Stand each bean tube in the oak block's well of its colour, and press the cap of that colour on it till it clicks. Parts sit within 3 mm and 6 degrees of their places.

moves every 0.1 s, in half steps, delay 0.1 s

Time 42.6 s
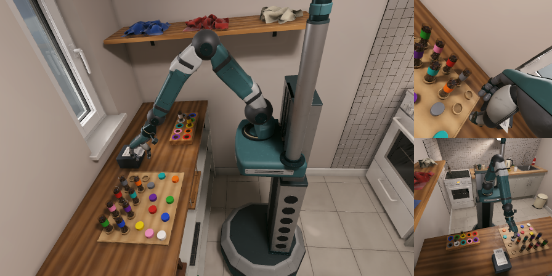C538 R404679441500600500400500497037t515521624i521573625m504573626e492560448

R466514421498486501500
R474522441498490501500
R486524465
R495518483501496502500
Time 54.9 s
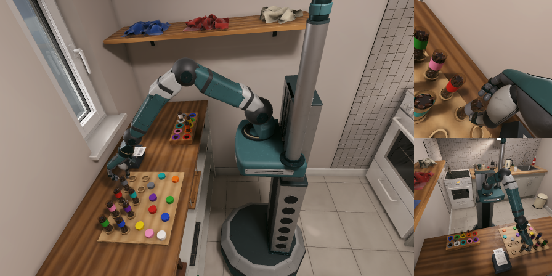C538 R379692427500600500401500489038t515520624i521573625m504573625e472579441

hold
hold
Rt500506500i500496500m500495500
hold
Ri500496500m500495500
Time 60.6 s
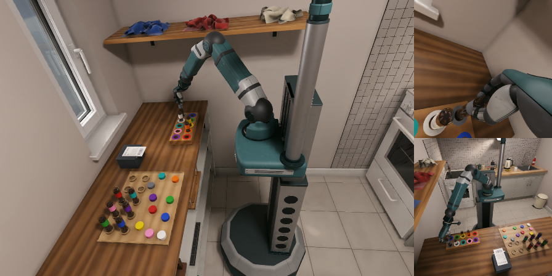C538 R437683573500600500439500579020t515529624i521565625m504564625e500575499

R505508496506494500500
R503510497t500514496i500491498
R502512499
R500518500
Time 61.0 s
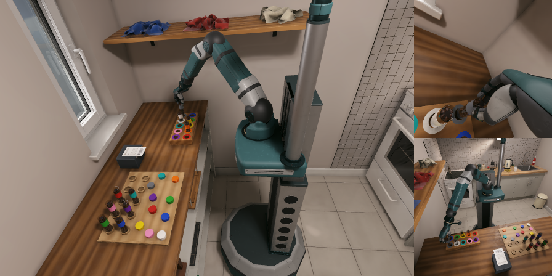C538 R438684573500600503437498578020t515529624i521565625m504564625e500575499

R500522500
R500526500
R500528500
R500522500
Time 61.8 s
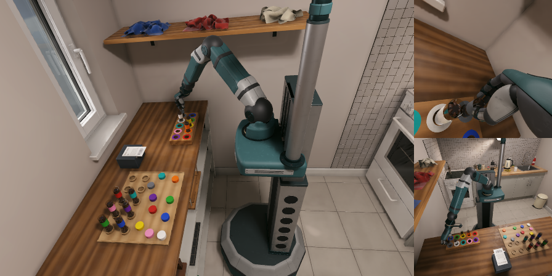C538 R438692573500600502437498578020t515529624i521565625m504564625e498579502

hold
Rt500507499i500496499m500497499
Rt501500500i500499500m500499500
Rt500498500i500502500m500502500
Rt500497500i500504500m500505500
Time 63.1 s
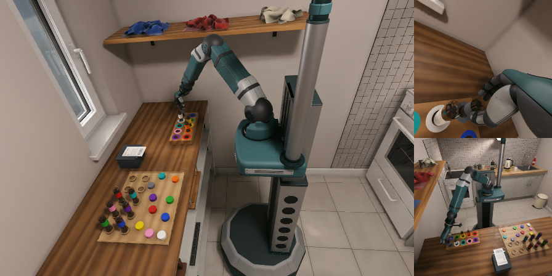C538 R438688573500600502437498578037t515521624i521573625m504573626e499577501

R487438451500492500500
R480450422500488500500
R475470405500484500500
R472486397500482500500
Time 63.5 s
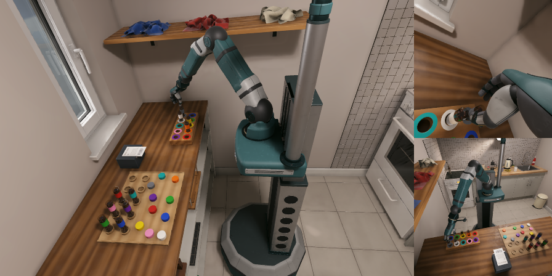C538 R435676560499600503432497573038t515520624i521573625m504574626e502568492

R470496393497482499500
R470500392497482499500
R469502390498480501500
R469502390498480501500
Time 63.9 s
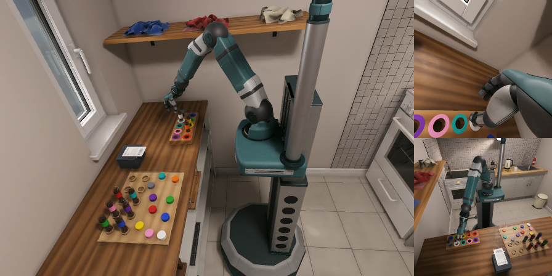C538 R429676537500600503422498563038t515520624i521573625m504574626e502562481

R468502392498480501500
R468502392497478499500
R467502390497478499500
R468504388498478501500
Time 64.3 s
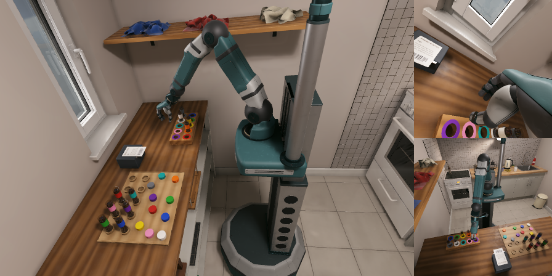C538 R423676514500600502413499549038t515520624i521573625m504574626e501559472

R469502390498478501500
R469500390498476501500
R471502389499476498500
R471502389497476499500
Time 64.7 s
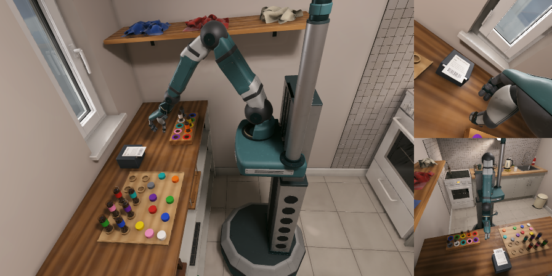C538 R417676490499600502406499533038t515520624i521573625m504574626e499557464

R468502388498476501500
R468502388498476501500
R469502390497476499500
R471502389497478499500
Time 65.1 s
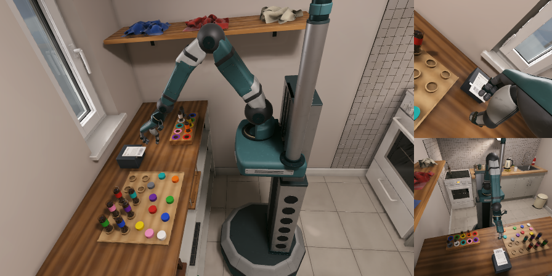C538 R410677467499600501401499516038t515520624i521573625m504574626e497558457

R471502389498478501500
R470502387498476501500
R472502386500478500500
R473502388498478501500
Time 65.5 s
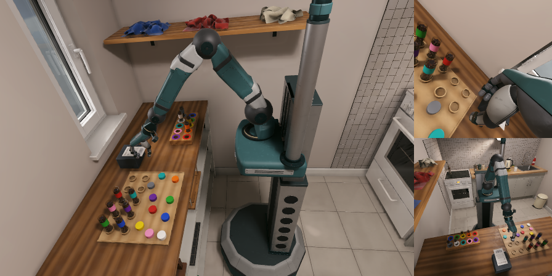C538 R403678440500600501400500496038t515520624i521573625m504574626e492560447

R471502389498480501500
R471506391500480500500
R474512398500482500500
R480518411498484501500
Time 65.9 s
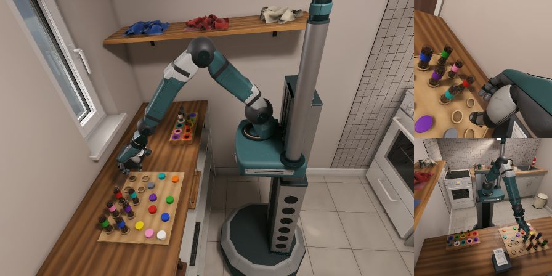C538 R397679418500600501402500481038t515520624i521573625m504574626e487565438

R484522433498490501500
R490526459498494501500
R496522480500496500500
hold
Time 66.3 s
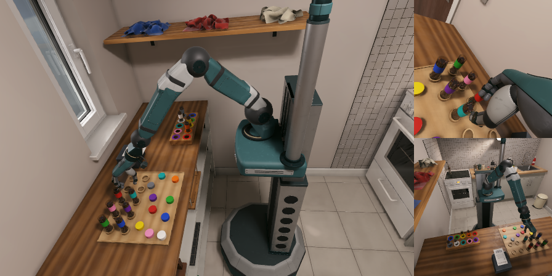C538 R395684408500600500403500475038t515520624i521573625m504574626e483569434

R501500497
hold
R500500500
R500506500
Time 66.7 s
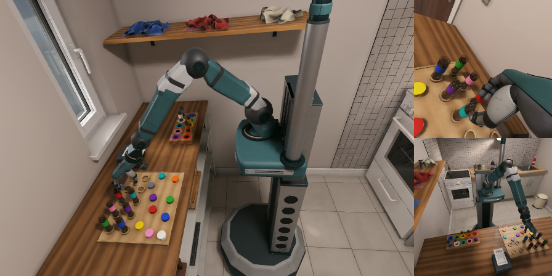C538 R395684407500600500403500475038t515520624i521573625m504574626e482569434

R500518500
R498528501498502501500
R498532501
R500530500
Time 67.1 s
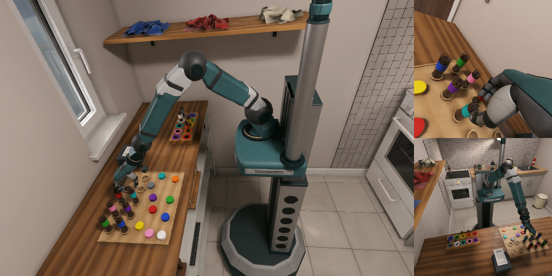C538 R395689407500600500403500476038t515520624i521573625m504574626e480571433

R500524500
R500516500
hold
hold
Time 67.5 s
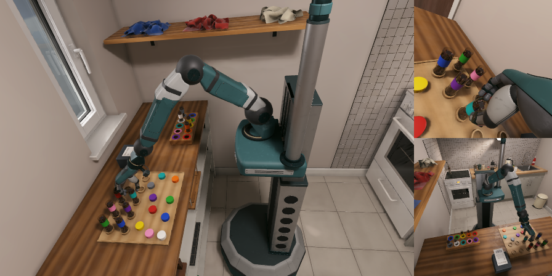C538 R395693407500600500403500476038t515520624i521573625m504574626e478574433

Rt500505500i500495500m500494500
hold
Rt500505500i500495500m500494500
Rt500504500i500495500m500494500
Rt500504500i500495500m500494500
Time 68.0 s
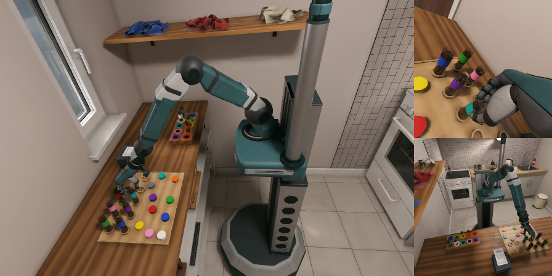C538 R395693407500600500403500476028t515525624i521568625m504568626e478574433

Rt500504500i500495500m500494500
Rt500501500i500499500m500499499
Rt501507499i500497499m501498499
Rt501513497i500494498m501496498
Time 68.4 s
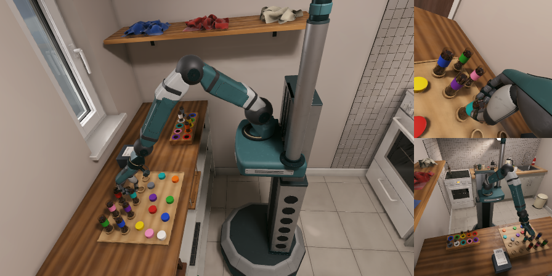C538 R395693407500600500403500476023t515526625i521564626m504563626e478574433

Rt501517495i500491497m501494498
hold
Rt501516495i499489497m500492497
Rt501513497i499491498
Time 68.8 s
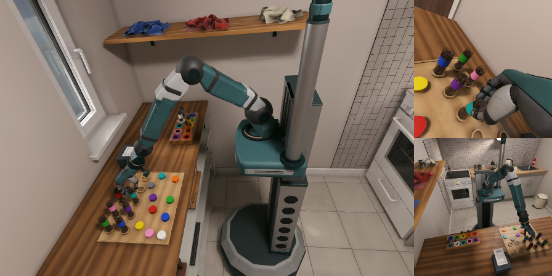C538 R395693407500600500403500476020t515529624i521564625m504564626e478574433

Rt501511497i499493498m500494498
Ri500493498
R501496502
R501482502
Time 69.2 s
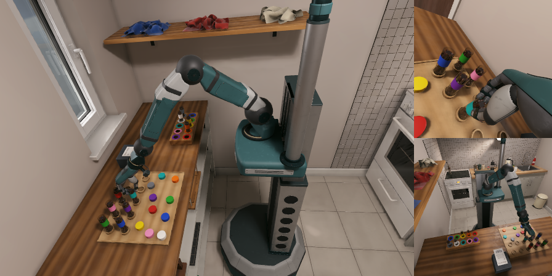C538 R395693407500600500403500476021t515528624i521564625m504563626e478574433

R501464502
R505448513500502500500
R510440530500504500500
R519450559500510500500
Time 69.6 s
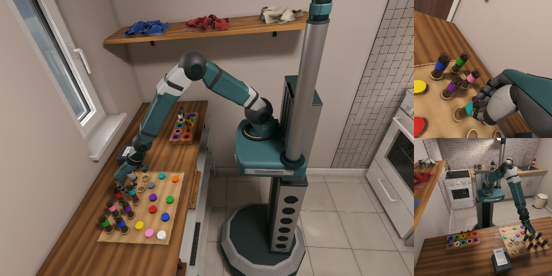C538 R395686409500600500403500476021t515528624i521563625m504563626e482570434

R525464585500516500500
R529478598500518500500
R529488605500520500500t501513497i499492498m500494498
R530494607502520499500t501515496i499491497
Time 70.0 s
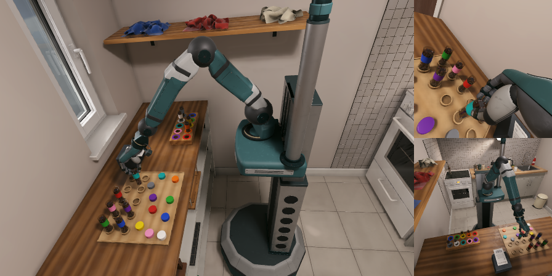C538 R400678425499600499401499487021t515528624i521563625m504563626e490562441

R530496608501520497500t501517495i499490497m501493497
R530498608499522498500
R530498608500524500500
R533496610500524500500
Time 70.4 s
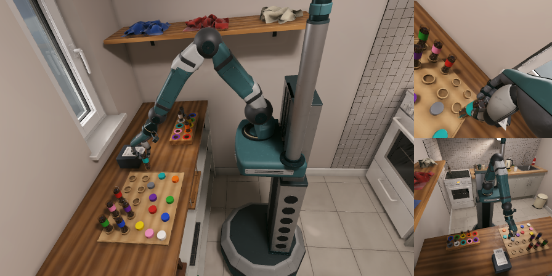C538 R407677447500600499400500503020t515528624i521563625m504563626e495558449

R533496610502524499500
R531498610502522499500
R531498610502524499500
R531498610500524500500
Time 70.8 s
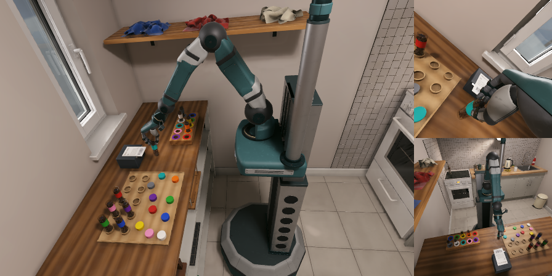C538 R414676470499600500402500521020t515528624i521563625m504563626e499556457

R533496610500524500500
R533496610502524499500
R531498610502524499500
R531498610500524500500
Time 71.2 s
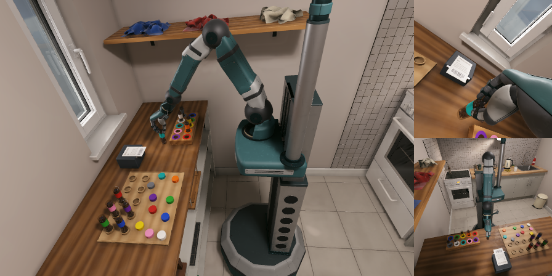C538 R420676493500600500408500539020t515528624i521563625m504563626e502556464

R533498610500524500500
R536496611502522499500
R535498609502522499500
R534502607500522500500
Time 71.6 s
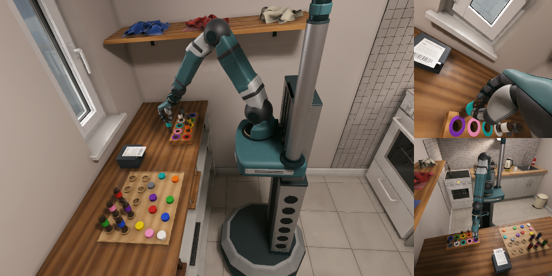C538 R427675516500600500416500555020t515528624i521563625m504563626e503557472

R533510605500520500500
R528520592502516499500
R523528573502514499500
R516532545
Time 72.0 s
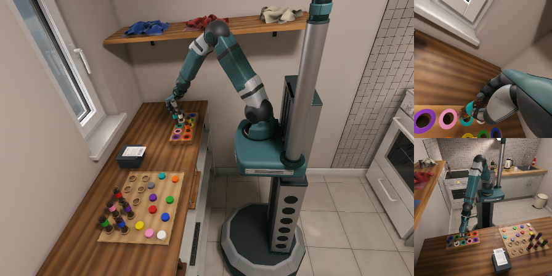C538 R433677538500600500426500567020t515528624i521563625m504563626e503561481

R510530524503504501500
R506518509t501514496i500492497m500494498
R501504502500500500500t501512497i500494498m500495498
hold
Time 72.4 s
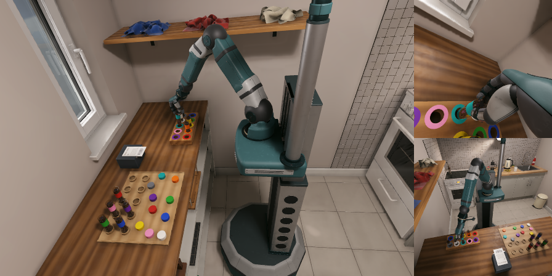C538 R435683544499600500428499570020t515528624i521563625m504563626e501565486

hold
R498504501
R496508501
R496508501
